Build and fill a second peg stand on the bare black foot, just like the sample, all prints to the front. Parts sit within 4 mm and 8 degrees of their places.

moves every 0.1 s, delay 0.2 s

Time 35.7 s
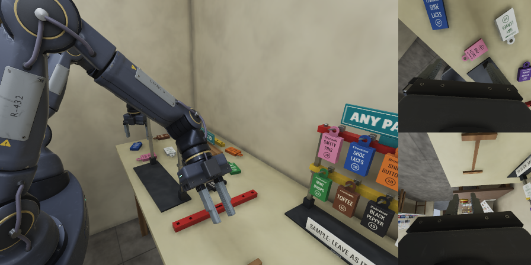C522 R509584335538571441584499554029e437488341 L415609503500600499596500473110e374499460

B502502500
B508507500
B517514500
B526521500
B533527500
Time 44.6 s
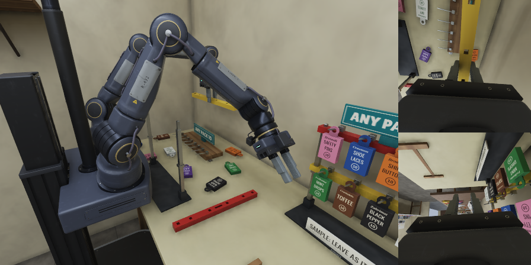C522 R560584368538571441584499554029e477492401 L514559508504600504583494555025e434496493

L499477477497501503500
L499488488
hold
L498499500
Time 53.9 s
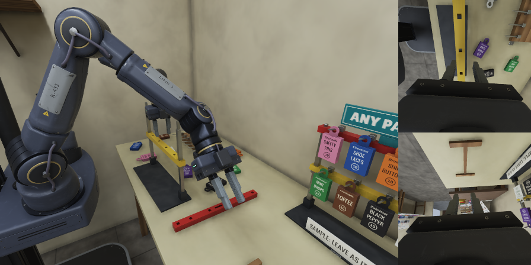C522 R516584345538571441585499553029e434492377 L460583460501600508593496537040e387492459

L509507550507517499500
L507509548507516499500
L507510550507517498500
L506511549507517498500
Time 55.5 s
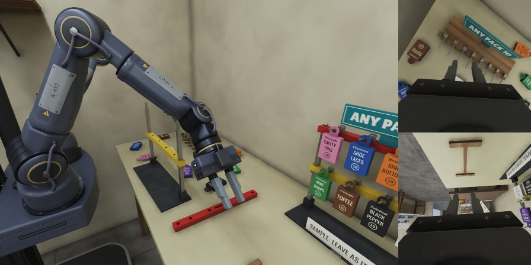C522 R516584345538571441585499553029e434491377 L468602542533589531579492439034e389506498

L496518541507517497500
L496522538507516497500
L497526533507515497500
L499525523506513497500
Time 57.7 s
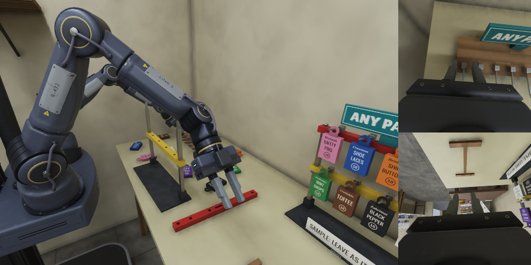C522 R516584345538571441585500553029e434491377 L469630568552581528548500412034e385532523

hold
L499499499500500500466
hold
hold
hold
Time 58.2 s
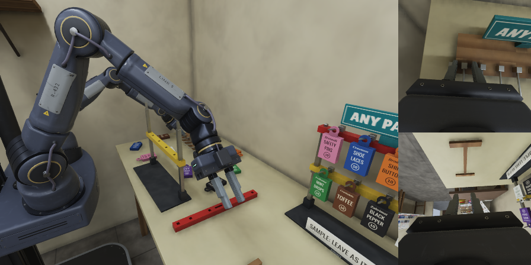C522 R516584345538571441585499553029e434491377 L469631568552580528548500412034e385533524

hold
hold
hold
hold
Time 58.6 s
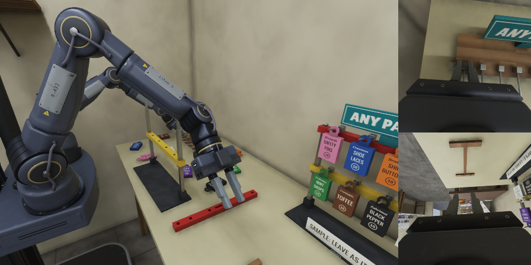C522 R516584345538571441585499553029e434491377 L469631568552580528548500412013e385533524

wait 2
L499486500
L499471499500500501500
L499459497499498503500e493477492
L499453494499495504500e496472486
L499451487498494505500
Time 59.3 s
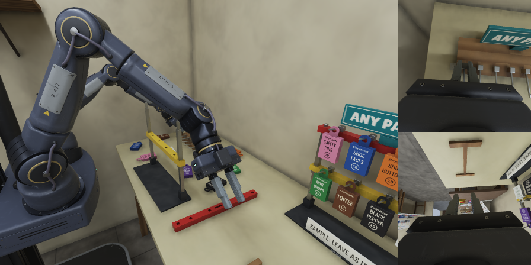C522 R516584345538571441585499553029e434491377 L469618567550582529550500413013e383526522

L498451480498494506500
L498453474498494506500
L499457470499495505500
L499458465499496504500
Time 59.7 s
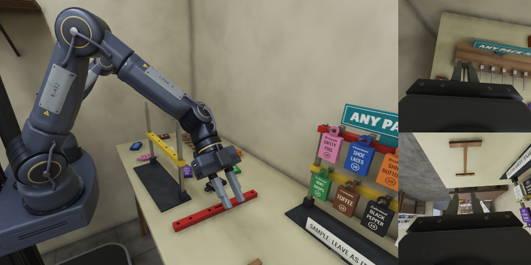C522 R516584345538571441585500553029e434491377 L469598558540586531557503418013e382512512

L498461461499496504500
L497465459499497503500
L497467457499497503500
L496469456
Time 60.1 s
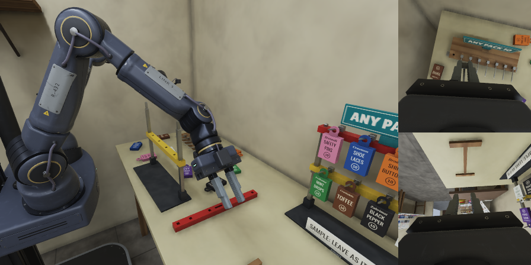C522 R516584345538571441585500553029e434491377 L468583543535588532561505421013e379501500

L496471455500499501500
L495474454500499501500
L495475452
L493476451500500499500
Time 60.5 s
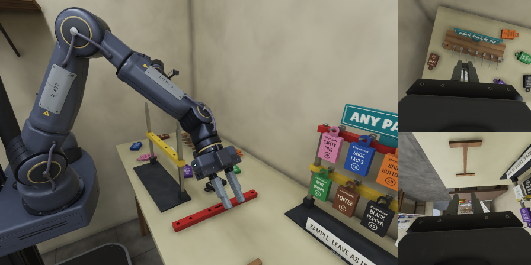C522 R516584345538571441585500553029e434491377 L466569521532589532563506422013e374493490

L492478451
L491481451500501499500
L490483451500502498500
L487486451501502498500
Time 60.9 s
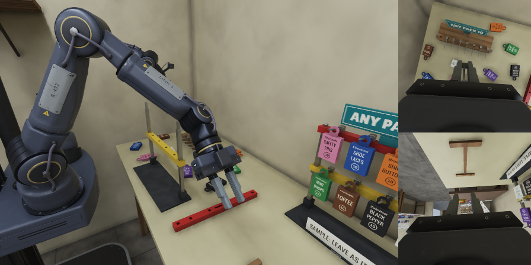C522 R516584345538571441585500553029e434491377 L463561502533588533563505422013e368487483

L485490450501502498500
L481495451501503497500
L477503456500503497500
L473518468500503496500
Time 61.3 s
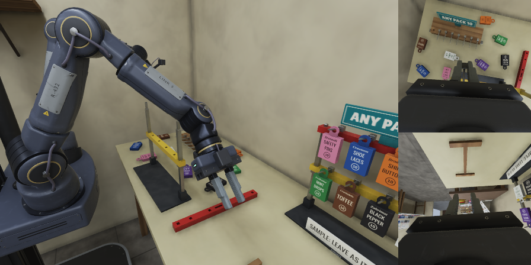C522 R516584345538571441585500553029e434492377 L456557481538586533560504420013e360483477

L473532482501504496500
L477542496501504496500
L484545506501503497500
L491541507501503497500
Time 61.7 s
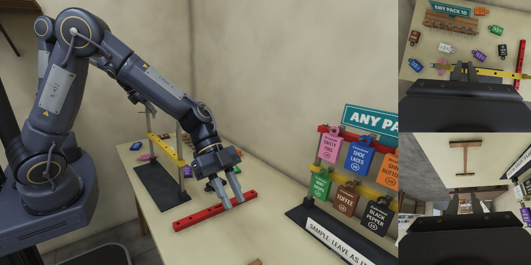C522 R516584345538571441585499553029e434492377 L445570472545583532556501417013e354482476

L495531503500503498500
L497516501
L498504501
hold
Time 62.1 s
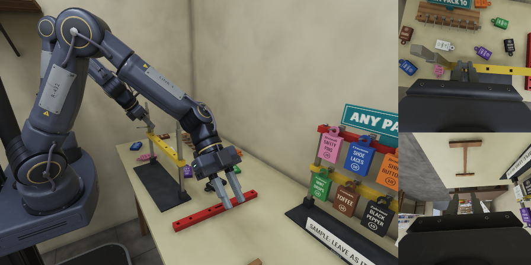C522 R517584345538571441585500553029e434492377 L443584474549582530553500415013e359483475

hold
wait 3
L499499501501500499500
hold
hold
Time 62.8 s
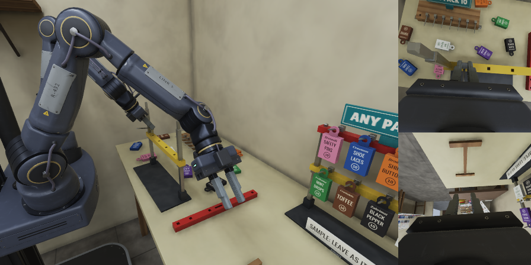C522 R516584345538571441585499553029e434492377 L443584474549582530553500415013e359483474

hold
L499502499
L499504499
L498505499499499500500
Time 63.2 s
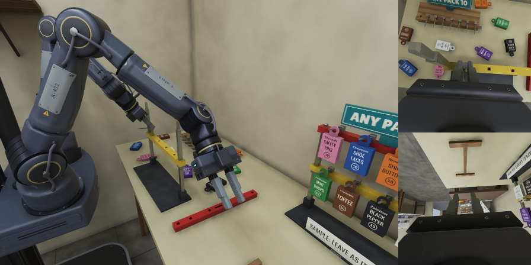C522 R516584345538571441585499553029e434492377 L443584474549581531553500415013e360483474

L498505499
L498505500500500500500
L499505500e505502502
L499505500
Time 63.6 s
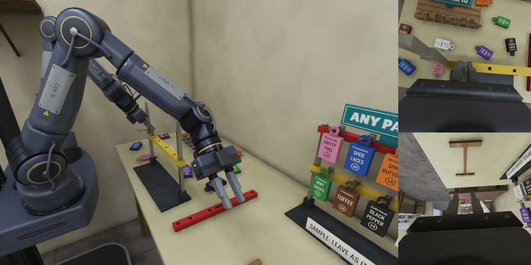C522 R516584345538571441585499553029e434492377 L443587474549582531553500415013e362483473

L499505500
L499504500
L499504500
L498505500
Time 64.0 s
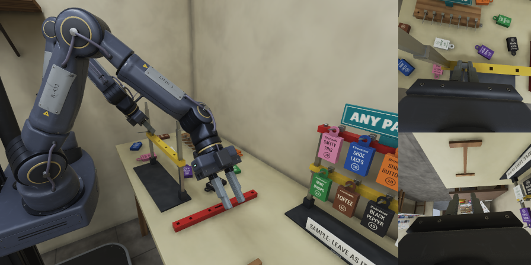C522 R516584345538571441585499553029e434492377 L443589474549582531553500415013e364484474

L498505500
L499504500
L499502500
hold
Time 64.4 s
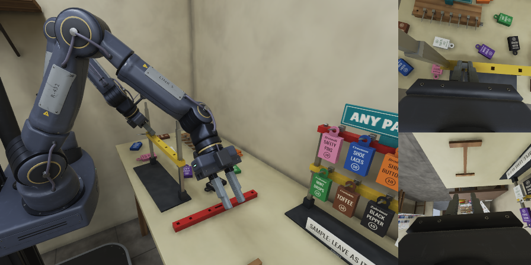C522 R516584345538571441585499553029e434492377 L443591474549582531553500415013e366484473

hold
hold
L499501500500500501515
L499500500
hold
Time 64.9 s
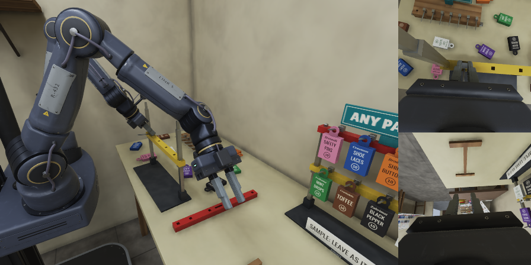C522 R516584345538571441585499553029e434492377 L443591474549582531553500415013e366484473

hold
hold
hold
hold
hold
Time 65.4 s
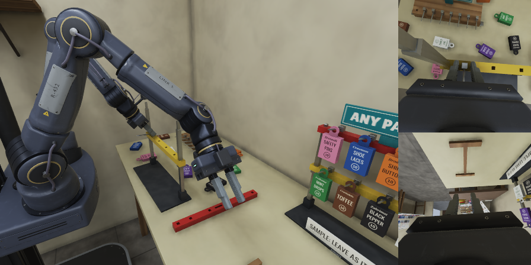C522 R516584345538571441585499553029e434492377 L443591474548582531553501415028e366484473

L493488496
L486476493
L476469493501502503500
L467469496503503507506
L460479510504504508500
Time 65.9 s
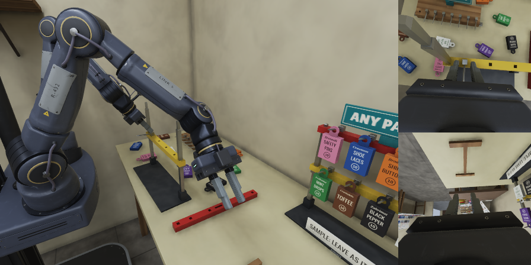C522 R516584345538571441585499553029e434492377 L437583472548582531552502415028e355482476

L461493526503504508500
L469504541502503508500
L481512548501502507500
L492515551501501506500
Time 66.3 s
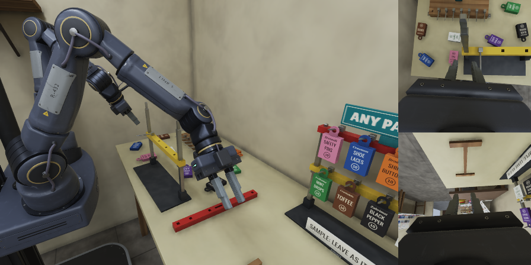C522 R516584345538571441585499553029e434492377 L422579485539586532546512412034e338483481

L501515550501501505500
L508516551500501504500
L513516549499500503500
L518515547499500503500
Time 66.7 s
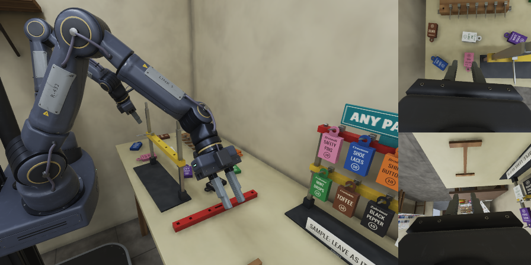C522 R516584345538571441585499553029e434492377 L424586507533589531543515411034e343483484

L522515545499500502500
L525516544498500502500
L527516541497499501500
L531516540497499501500
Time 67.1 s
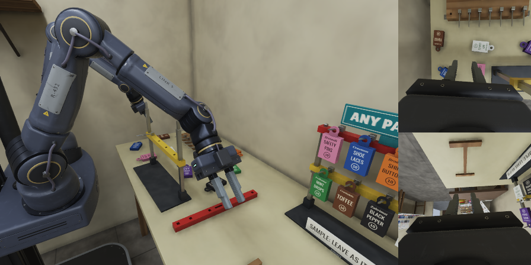C522 R516584345538571441584499553029e434492377 L434594526529591529543514411034e358487490

L533515537497499500500
L535517536497499500500
L536517533497499499500
L538519531496499499500
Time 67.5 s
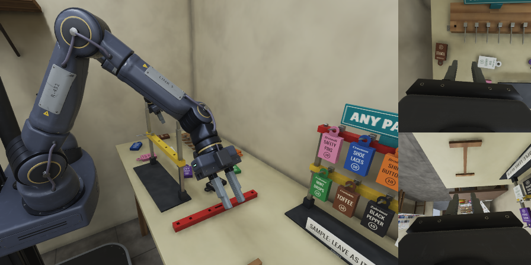C522 R516584345538571441584499554029e434492377 L447600541527593525544511411034e373499502

L539520528496498499500
L539524524496498499500
L539527521496498498500
L529528515496498498500
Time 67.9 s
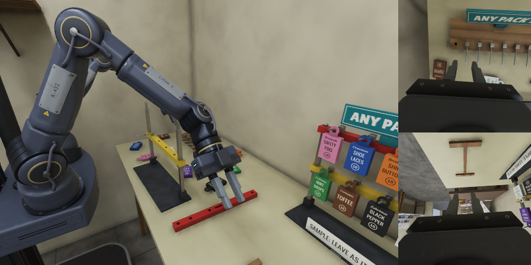C522 R516584345538571441584499553029e434492377 L466611554527594519547504412034e386516511

L518524507497499498500
L508513502
L502504499
hold
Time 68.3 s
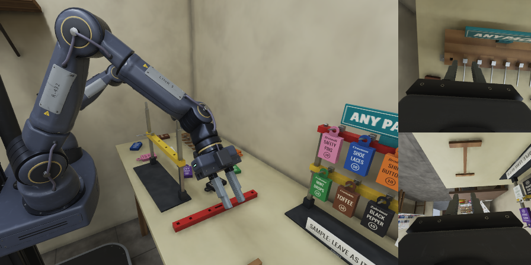C522 R516584345538571441584499553029e434491377 L473620558529595515548500412034e394530515

hold
hold
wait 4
L501510500
L501522500
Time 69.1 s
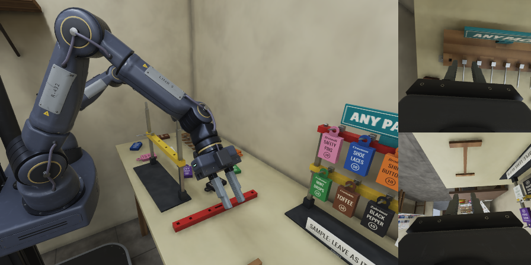C522 R516584345538571441585499553029e434491377 L473620557529594516548500412034e394530515

L501527500
L501523501
L500514500
hold
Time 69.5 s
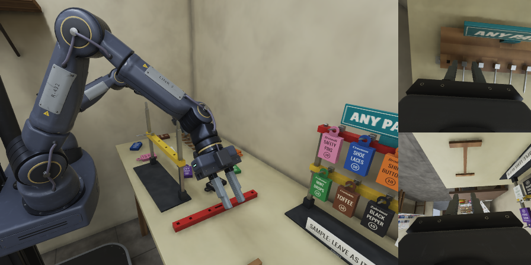C522 R516584345538571441585499553029e434491377 L474630558529594516548500412034e397537516

L499499499
L499499500500500500466
hold
hold
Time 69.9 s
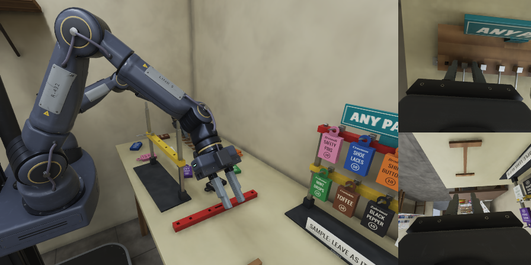C522 R516584345538571441585499553029e434491377 L474631558529594516548500412034e397537516

hold
hold
hold
hold
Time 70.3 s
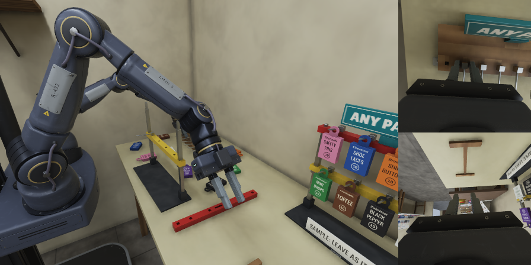C522 R516584345538571441585499553029e434491377 L474632558529594516548500412013e397537516

hold
L499485499
L500471498
L500460491500499503500
L501458481499498506500
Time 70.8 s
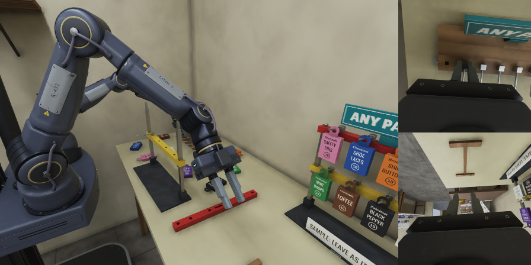C522 R516584345538571441585500553029e434491377 L475626558529594516548500412013e396534516

L503459470499497507500
L504463462499497506500
L504467456499498506500
L503471454499498505500
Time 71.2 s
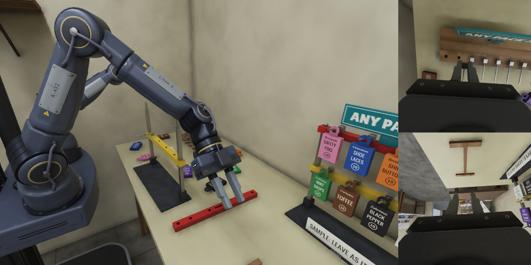C522 R516584345538571441585500553029e434491377 L475611548521596516550503414013e397522507

L503473452499498504500
L502475452500498504500
L500476450500499503500e499483479
L498477451499499502500e497483482
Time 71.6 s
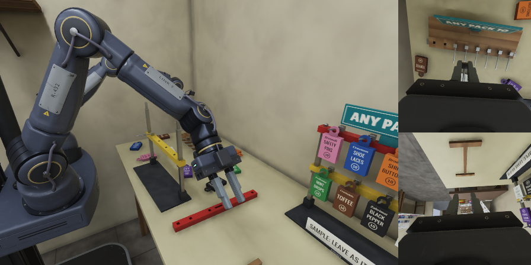C522 R516584345538571441585500553029e434491377 L477598528514598515553506415013e398513496

L496478451
L494479450
L490481451500499500500
L487482451
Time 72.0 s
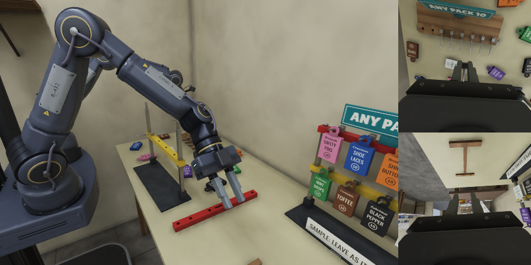C522 R516584345538571441585499553029e434491377 L476588506511598515554507416013e395504487

L483484451500500498500
L480486452500500497500
L477488454500500497500
L475491455500501496500
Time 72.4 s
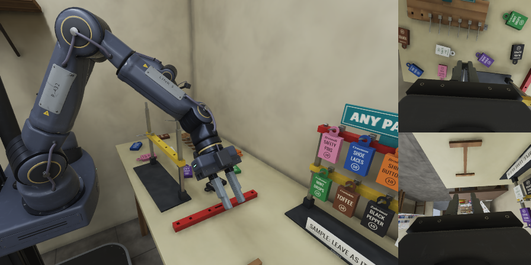C522 R516584345538571441585500553029e434491377 L469581484513598516555506416013e387495478

L472496456500501495500
L471502457501501494500
L478511469501501494500
L486517482500501495500
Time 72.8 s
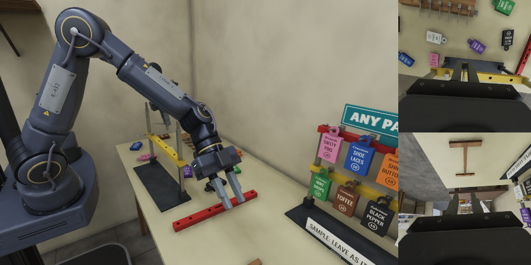C522 R516584345538571441585500553029e434491377 L458579465520597516554503416013e376487471

L493513492
hold
L499500500
hold
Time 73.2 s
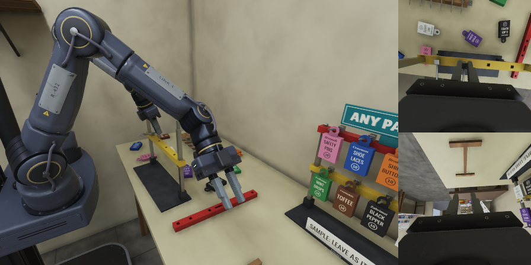C522 R517584345538571441585500553029e434491377 L453584457526595517553500415013e375486469

hold
hold
L498499501
hold
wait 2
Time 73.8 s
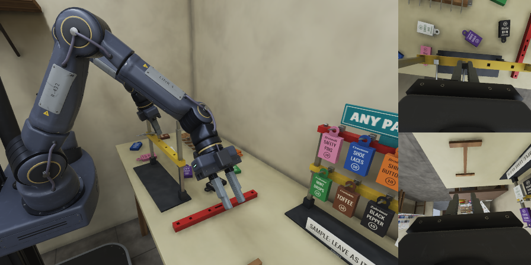C522 R516584345538571441585499553029e434491377 L453584458526595517553500415013e375486469

L499501500
L499503501
L499505501500500499500
L499505501
L498505500
